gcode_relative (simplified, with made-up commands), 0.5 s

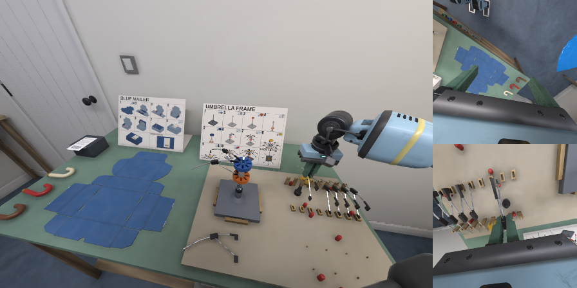R 479 -433 946, -1 1 -100, 37 93 0, 8. L 370 467 1291, 0 0 -100, 0 100 0, 110. Base. Head -12 36. Camera 188 -19 1354, 79 -17 -59, -21 -98 0

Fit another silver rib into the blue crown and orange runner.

T1 G91 G1 X71.1 Y109.2 Z52.1 A0.0 B0.0 C0.0 S0.0
